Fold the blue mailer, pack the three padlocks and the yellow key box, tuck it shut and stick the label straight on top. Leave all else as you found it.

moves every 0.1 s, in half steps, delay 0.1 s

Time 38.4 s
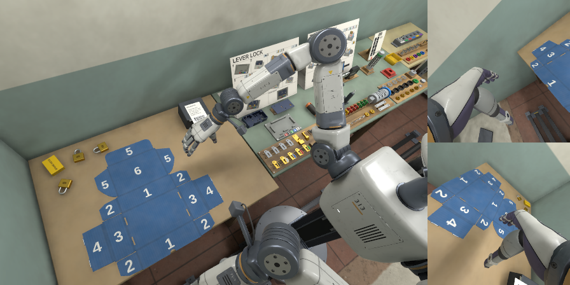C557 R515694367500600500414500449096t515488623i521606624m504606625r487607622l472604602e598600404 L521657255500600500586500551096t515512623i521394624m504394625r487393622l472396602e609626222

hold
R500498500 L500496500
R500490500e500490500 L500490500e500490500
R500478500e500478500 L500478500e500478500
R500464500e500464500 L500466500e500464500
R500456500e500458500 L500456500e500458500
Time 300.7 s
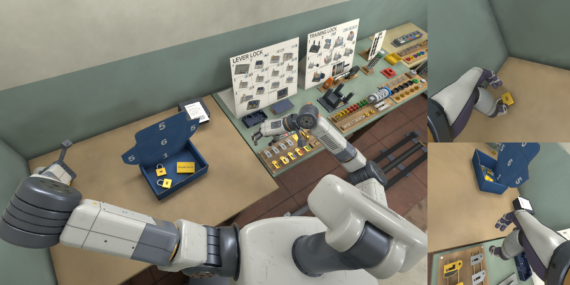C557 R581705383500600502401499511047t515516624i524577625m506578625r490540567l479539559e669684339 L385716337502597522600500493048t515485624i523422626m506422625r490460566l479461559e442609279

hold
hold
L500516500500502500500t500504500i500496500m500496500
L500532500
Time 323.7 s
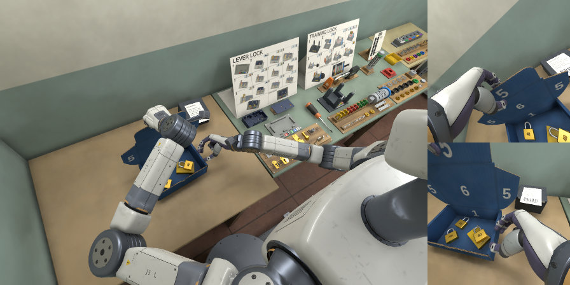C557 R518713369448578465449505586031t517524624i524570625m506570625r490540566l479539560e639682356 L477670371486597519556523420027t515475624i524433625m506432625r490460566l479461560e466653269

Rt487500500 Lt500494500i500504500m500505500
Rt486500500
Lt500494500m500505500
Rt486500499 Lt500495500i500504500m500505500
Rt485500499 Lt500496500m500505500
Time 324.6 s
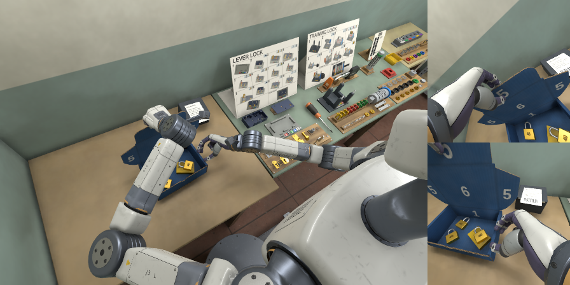C557 R518713369448578465449505586030t516524625i524570625m506570625r490540566l479539560e638682356 L477670371486597519556523420005t515463625i524442625m506444625r490460566l479461560e466653269

Rt485499498 Lt500495500i500504500m500505500
Rt484499498 Lt500500499i500504500m500500499
Li500505500
L497504503505500504500t501490497i499502499m500506498r500500499
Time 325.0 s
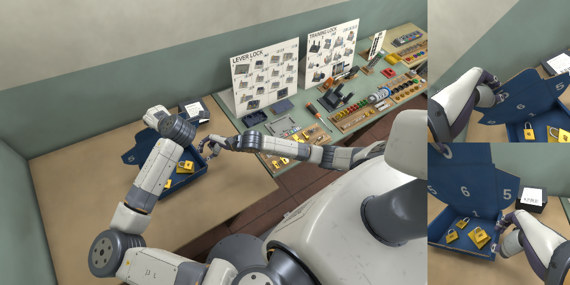C557 R518713369447578465449505586031t516524624i524570625m506570625r490540566l479539560e638682356 L477670371486597519556523420001t515462625i524446626m506445626r490460566l479461560e466653269

L497504500517500511500t502477492i498507496m499512495r500500497l500500498
L497506497528500520500t504467485i497512494m499516492l501500497
Rt485500499 L498506496532500521500t504467483i497515493m498517490r500500497
L497506495532500521500t504468484i496515493m500518490r500500497l501499497
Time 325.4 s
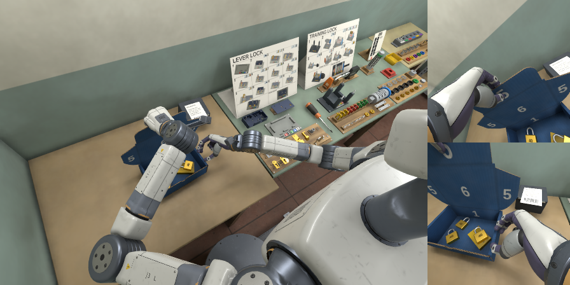C557 R518713369447578465449505586031t515524624i524570625m506570625r490540566l479539560e638682356 L477670371478593531553538424000t515458624i524446625m504446626r490460564l479461557e467657263

Rt484499499 L495506496532500521500t504469484r500500497
L496506499532500524500r500500497l500500498e513526462
Rt484499499 L493508499532498524500m499518489r500500497l500500498
L493510499532498524500
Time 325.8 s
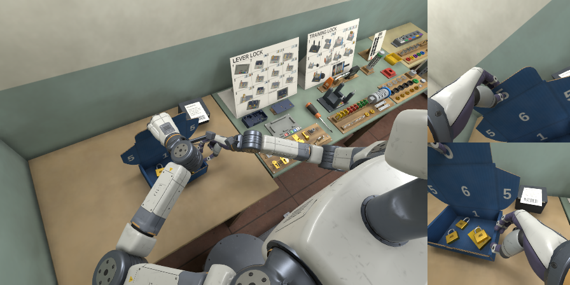C557 R518713369447577465449505586031t515524624i524570625m506570625r490540566l479539560e638682356 L477670370464578551544563436000t515458624i523445625m506446626r490460560l479460554e469663256

Rt484499499 L493512499534498522500r500499498l500499498
L493514499535500523500
L493516499535500523500e523528475
L494520501534500522500r500499498l500499499
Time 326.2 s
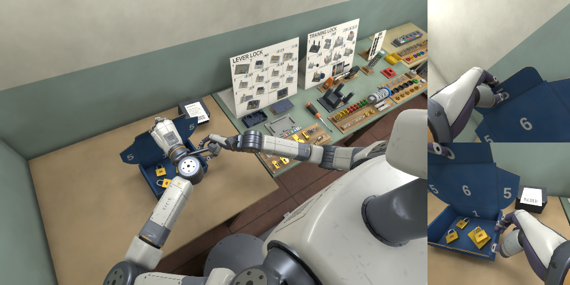C557 R518713369447577465449505586030t515524624i524570625m506570625r490540566l479539560e638682356 L477671370455561565535579450000t516458624i523445625m507446626r490459558l479459552e474669250

Rt485498499 L496528499532500521500
L496536499531500520500
L496544499526500519500t503470485m497519488r499498499l500500499
R500526500t486497499 L493552502521500515500
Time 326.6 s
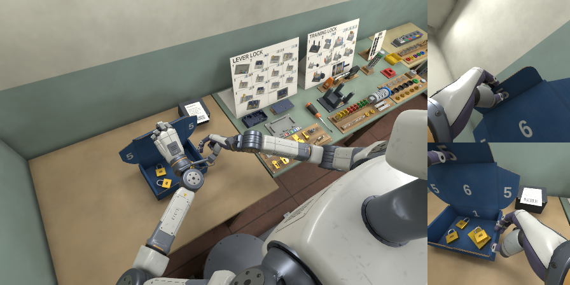C557 R518712369447578465449504586030t515525625i524570625m506570625r490540566l479539560e638682356 L477675370447537576521593470000t516456624i523444625m507445626r490458556l478458551e479674248

L489556507517500511500t502473486i497517492m497521487
Rt486496499 L488550508511498506500
L489534507503498503500
Li499515494
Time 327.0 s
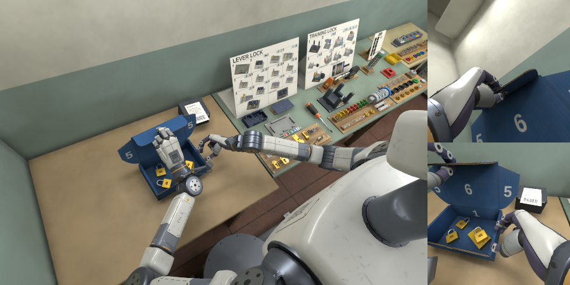C557 R518713369447577465449504586031t515524625i524570625m506570625r490540566l479539560e638682356 L477680370445526579515596478000t515458624i521446624m506446625r490457556l478458551e482676250

Rt487496499
hold
hold
Lt502470485i496513494
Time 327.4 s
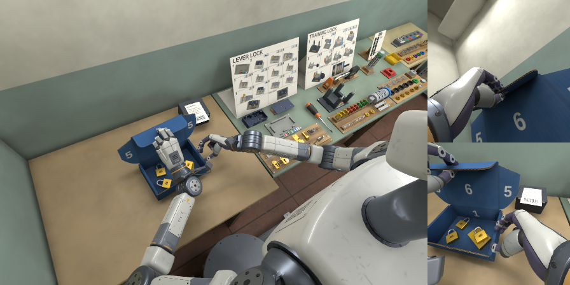C557 R518713369447578465449504586031t515524624i524570625m506570625r490540566l479539560e638682356 L477680370444526579514597479000t516458624i525446625m507446625r490457556l478458551e482676250

Rt488493499i500503500m500503500 Lt501477490i497510496m498515492
Rt488492499 L494508501492500494500t500492498i499503499m499506498
Rt488491499 L498498499488500490500t500501500i500499500m499499500
Ri500501500 L500490497485500490500t499503500i500497500m498497500
Rt488491500 L501486496485500490500t499505499i500495499m500495499
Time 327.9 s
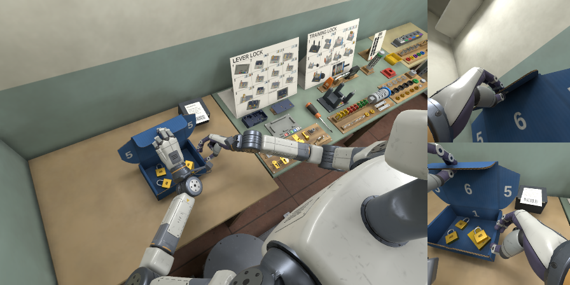C557 R518713369447578465450504586036t516522624i524573625m506573625r490540566l479539560e638682356 L477679369446532578518595474002t516460625i525444625m507443626r490457556l478458551e481676248

L501484496486500489500t499517499i500483500m500484499r500502504l501501504
R503520497 L502480494488498490500t499518500i499481500m499482499r500501504l500501503
R508508499t487491500 L510472485486500489500i499489500m499488500r500502507l501502506e484488487
R515492504 L518466471485500490500i499497500m499497500l500501503e482484481
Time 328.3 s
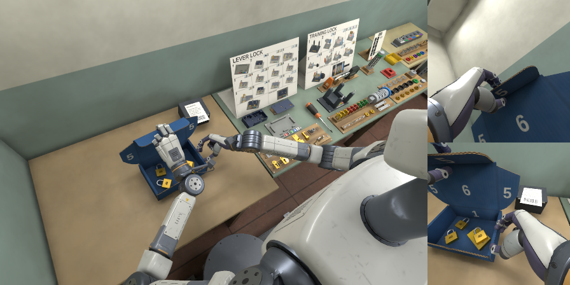C557 R518713369448578465450505586036t516522624i524573625m506573625r490540566l479539560e638682356 L478676368447541575524591466034t515476624i525427625m507427625r490458559l478460554e479674245

R522468510t490492500 L525456459483500489500r500500504l500500503
R523440519t504502501 L529454451482500488500r500500502l500500502
R522432530500498503500t510506501 L510460449479502481500r500500502l501501502
R516432541499496504500t509507500 L485472449475502474500l501500501
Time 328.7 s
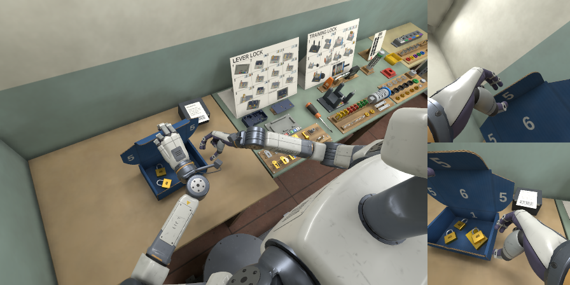C557 R522706372448578466450504586043t507515625i524573625m506573625r490540566l479539560e642678360 L483668360452554569531584456038t515480625i524426625m506427625r490459564l478460558e475671240

R508434550499494507500t506504500e517458549 L460482455473504470500l501500501e449440461
R506434553498494509500 L449490459471504469500r500501501e445428460
R507434555497494507500t501501500 L443494462472504467500e447422457
R507436555497494507500 L443496462472504467500e454420458
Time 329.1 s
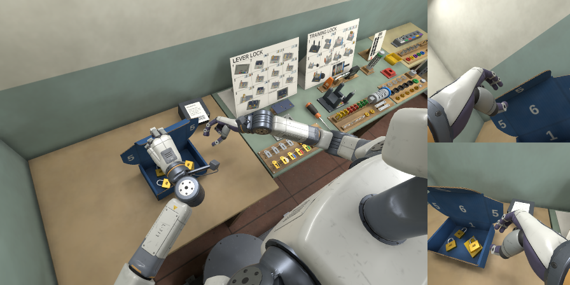C557 R524692381446576463446503584038t515520625i524573625m506573625r490540566l479539560e645670369 L476665350466574558545567441038t515480625i524426625m506427625r490460566l479461559e465658232

R502440555497494507500 L443496462472504467500
R490448556498494506500 L442496463472504467500
R473466553499496504500 L441498465474504466500
R460482550 L440502467475506464500
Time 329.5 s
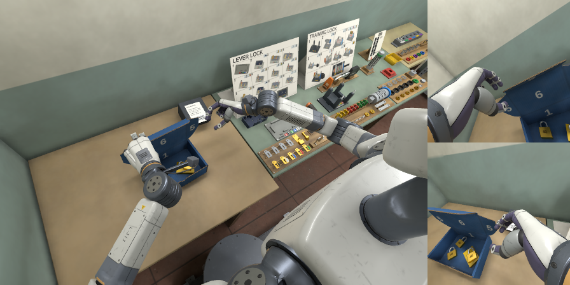C557 R522680393444572459443502582037t515521625i524573625m506573625r490540566l479539560e643663376 L464665342488590542556541428038t515480625i524426625m506427625r490460566l479461559e459643224

R456494539 L439508474479506462500
R463498530 L440516485486508460500
R479502516 L445524502496508458500
L446530513503508458500
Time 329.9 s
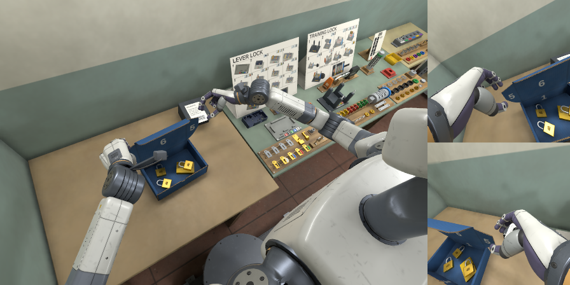C557 R515679399444572459442502582037t515521625i524573625m506573625r490540566l479539560e635663378 L455667338511594532560520422038t515480625i524426625m506427625r490460566l479461559e457634220

R499502502 L450536521508508458500
L450538524510506459500
L449540525511506460500
L451540525511506460500
